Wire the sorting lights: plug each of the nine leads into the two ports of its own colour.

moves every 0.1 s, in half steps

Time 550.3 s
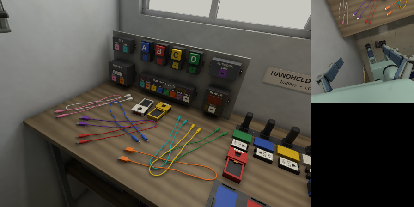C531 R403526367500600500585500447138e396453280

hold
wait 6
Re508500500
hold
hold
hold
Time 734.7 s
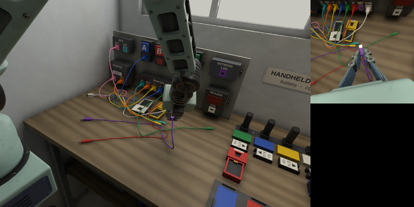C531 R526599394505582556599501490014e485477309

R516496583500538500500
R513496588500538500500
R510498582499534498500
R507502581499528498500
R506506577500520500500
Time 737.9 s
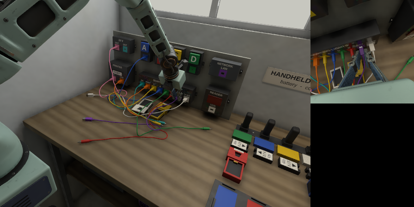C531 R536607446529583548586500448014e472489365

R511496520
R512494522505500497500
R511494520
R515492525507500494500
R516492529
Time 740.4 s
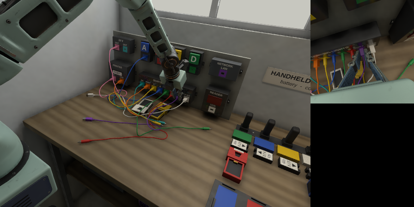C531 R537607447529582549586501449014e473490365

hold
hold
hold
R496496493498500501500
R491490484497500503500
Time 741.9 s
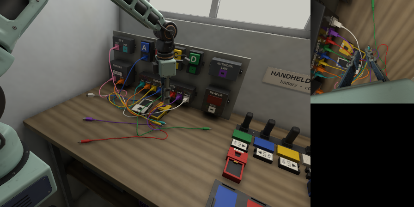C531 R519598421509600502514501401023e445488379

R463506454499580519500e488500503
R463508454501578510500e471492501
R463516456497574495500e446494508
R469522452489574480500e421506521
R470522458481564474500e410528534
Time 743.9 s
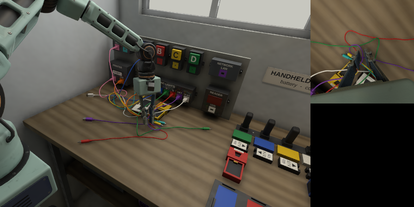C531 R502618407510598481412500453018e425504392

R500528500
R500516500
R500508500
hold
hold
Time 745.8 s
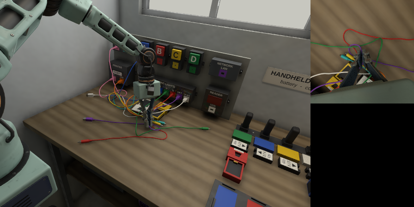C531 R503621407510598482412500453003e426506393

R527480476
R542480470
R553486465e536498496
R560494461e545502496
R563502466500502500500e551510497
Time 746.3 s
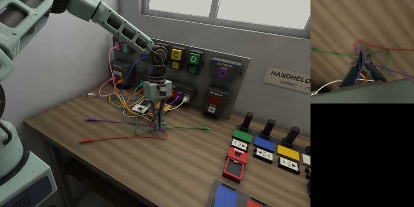C531 R515617399510598482412500453003e434503391

R564502475500504500500e551516499
R565504479500506500500e551522499
R564508483502508499500
R550512487501508498500
R533516491499504498511
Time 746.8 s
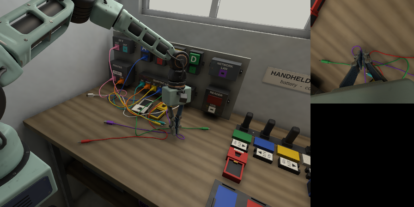C531 R531618393508598482409500458003e448509391

R518514497
R508510500500500500515
R500504500
R498500501
R500486500
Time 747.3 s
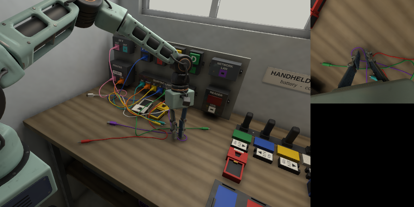C531 R533621392508598481409500459019e451511391

R500472500
R497456505499496498500
R492448515498488499500
R480456532493472496500
R471468547490454492503
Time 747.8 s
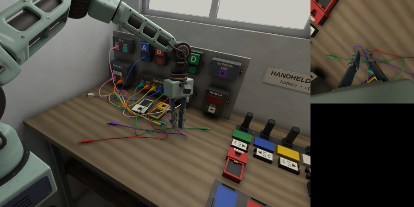C531 R531610396512597481414500449019e445505390

R459484555485440490500
R455500556484434486504
R453508556487432481500e407496508
R452510552489434480500
R459508542491446484500
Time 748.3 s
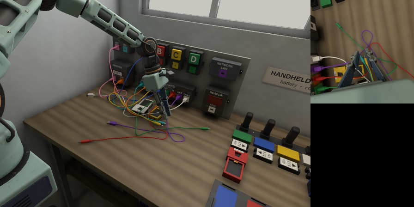C531 R519609411538591483459500409023e422502391

R473506530495462489500
R486502516498480494500
R495500505
hold
hold
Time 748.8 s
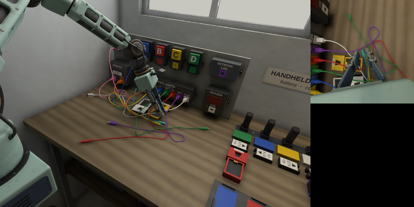C531 R516610415545588489476500403023e416501391

hold
hold
R506514500501508504497
R510528499502516506497
R514538498501512504500
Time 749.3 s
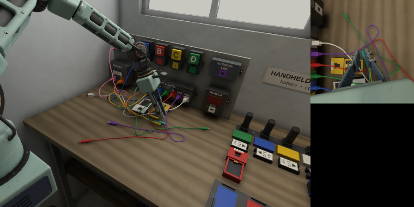C531 R517614415542590486469500405020e419504392

R514536498501506502500
R520526499
R524516498
R518516497
R506518498
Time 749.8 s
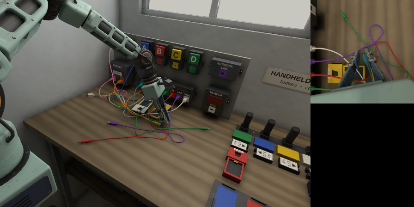C531 R522620414541590486468500405020e425509394

R494514502
R488506501
R482502501
R478502502
R478502504
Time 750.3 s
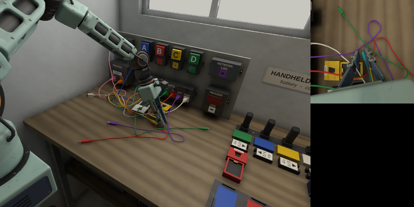C531 R518622415542590486468500405020e422509395

R482504503
hold
R494504502
hold
R498504501501500502480
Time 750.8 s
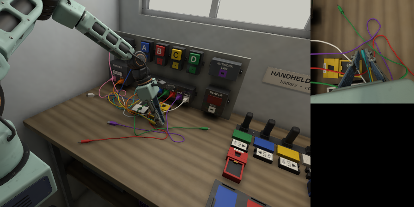C531 R516622415542590486468500405020e421509395

hold
hold
hold
hold
hold
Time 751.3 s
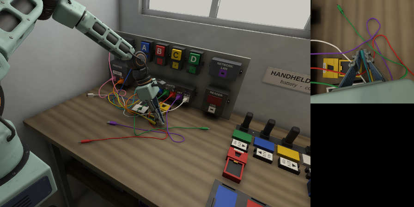C531 R516622415541590486468500405011e421509395

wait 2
R500502500500500500510
R500500500500500500518
hold
R501500498
hold
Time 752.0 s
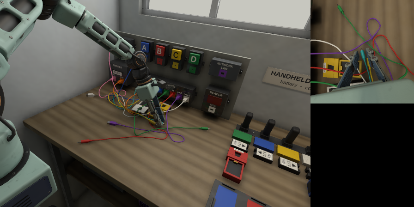C531 R516622415541590486468500405029e421509394

hold
hold
R500502500499500498500
R494502502497500490500
R488502503495500483500
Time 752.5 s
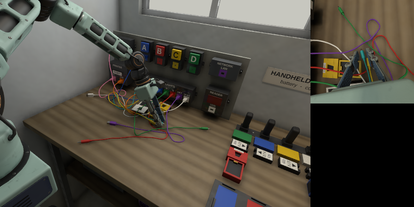C531 R515622415546588485468500405029e418510395

R485502506493500481500
R489504505493500483500
R493506504
hold
R499506502500500500500
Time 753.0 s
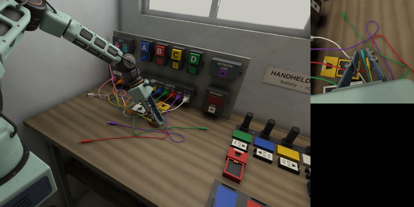C531 R514622416554582482468500405029e408518396

hold
R499506502500500500471
hold
hold
R499506502
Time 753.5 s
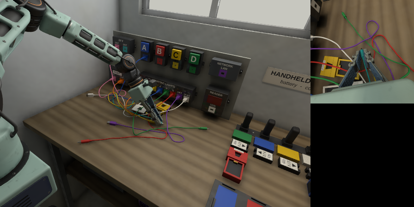C531 R513622416554582481468500405012e408518396

hold
hold
hold
hold
R506500498502500506500
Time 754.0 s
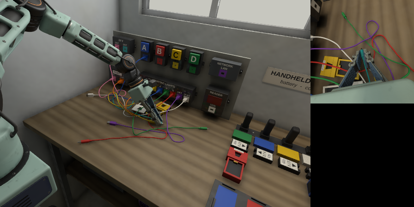C531 R513622416554582482468500405011e408518396

R514498496503500510500
R521498494503500512500
R519500495505500511510
R512502497
R505502497501500502500
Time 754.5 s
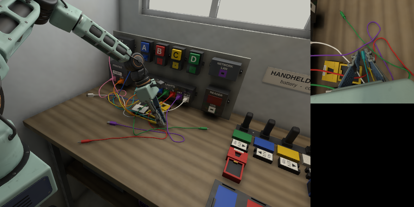C531 R518622415547587484468500405021e417512396

R500500500
hold
hold
R498502501
R492502502
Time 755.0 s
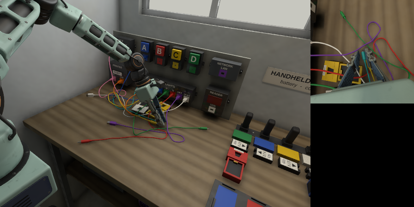C531 R517622415547587484468500405021e417512396

R486502504
R488504503
R495504503
hold
hold
R497504503501500502490
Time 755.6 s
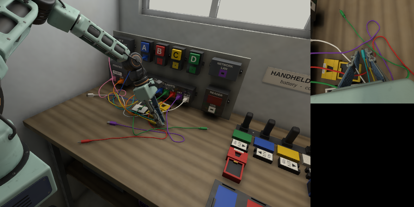C531 R516622415547587484468500405021e416513396

R497504503501500502490
R498504501500500500490
R500504500500500500488
hold
hold
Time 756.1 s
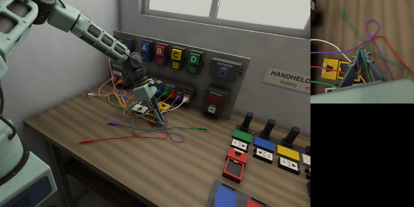C531 R515622415547587484468500405011e416512396

hold
hold
hold
R498494501
R499484498
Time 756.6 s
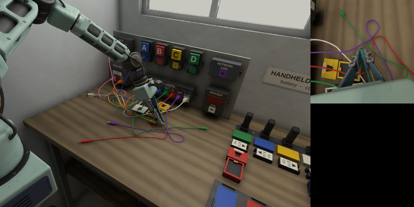C531 R515621415547587484468500405011e416512395

R501468489501496502500
R503454481501490504500
R511446462502480506500
R518446443503470510500
R520450428502460514500
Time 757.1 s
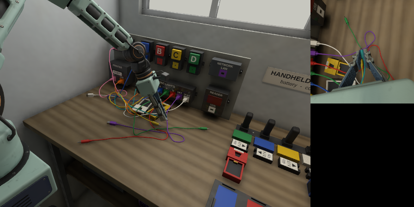C531 R518608405544590494486500401011e421494387

R515452424500452515500
R495454435499450513500
R472456450499450511500
R448456468498450507500
R431456481497452505500
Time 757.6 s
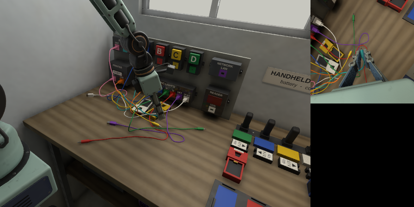C531 R511596391534593512533500405011e436466357

R422458486497454503500
R418458489499454502500
R427462491499458502500
R438468492499464502500
R457478493499476502500
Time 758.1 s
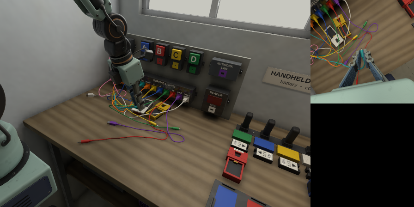C531 R491586388526594523566500425011e430456333

R472486495499484502500
R487494499
hold
hold
hold
hold
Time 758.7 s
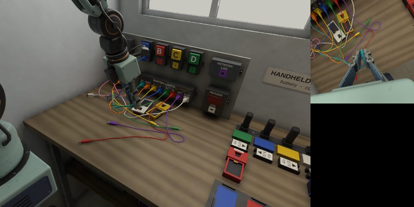C531 R489585388524594524569500428011e429455329

R491494506500498500500
R481488515501496498500
R467478530503494495500
R455470541505492495500
R442464555507488494500
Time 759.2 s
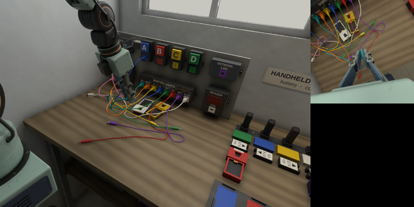C531 R482580394526593526572499431011e427454325

R435462567509484494500
R438466577509478495500
R439470581509474495500
R442474584511472495500
R442476586511472495500
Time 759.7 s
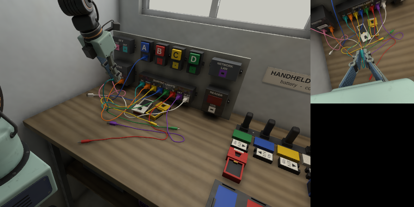C531 R466571415525589539585500447011e425453324

R443474588511472495500
R443474588511472495500
R452478585510478497500
R463482585510484497500
R475486585510492497500e481514553
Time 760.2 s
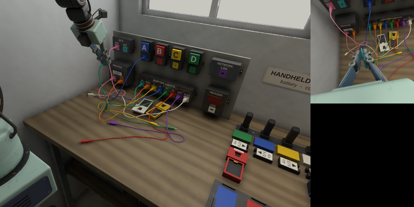C531 R452565439518584551594499467011e421455334

R489490584508502498500
R499494583506510498500
R508496583506514498500
R508496585508514498500
R510498582506514498500
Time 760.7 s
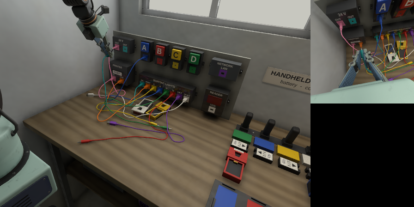C531 R452564462524581554591500460011e414462351

R510498582506516498500
R511498578505514497500
R511498572505512497500
R515502562506508498500
R516504552504504499500
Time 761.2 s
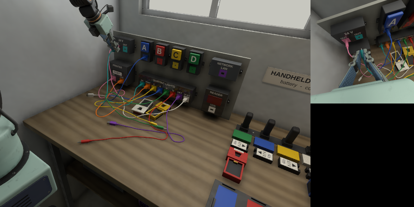C531 R455563482532578553586500449011e409474368

R516506537502502499500
R513504524
R507502512
hold
R501500502
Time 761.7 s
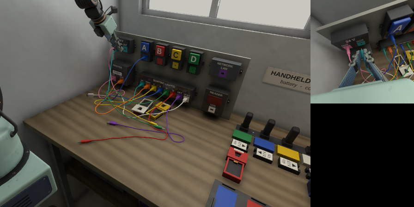C531 R458565489533578554585500448011e411478373

hold
R500500500
hold
hold
hold
R499500498
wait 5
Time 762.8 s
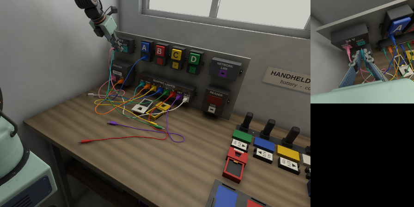C531 R458565488533578554585500448011e411478373

R503500503
R508500506
R508502508
R508502508
R508502506
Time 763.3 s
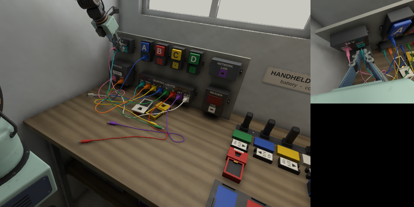C531 R460565490533578554585500448011e412479374

R508500506
R506500507
R505500509
R505500509
R504500507
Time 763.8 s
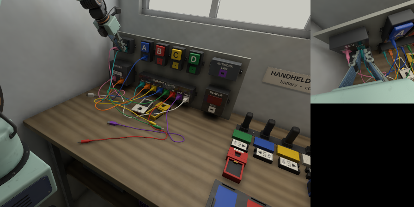C531 R462565492533578554585500448011e413480376

R504498507
R505498509
R507500511
hold
hold
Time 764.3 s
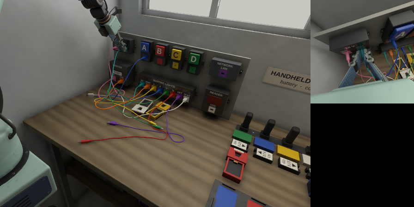C531 R462565493532578553585500448011e414481377

hold
R504498507
R505498511
R507498512
R509498516503500497500
R511496520505500497500
R512496522
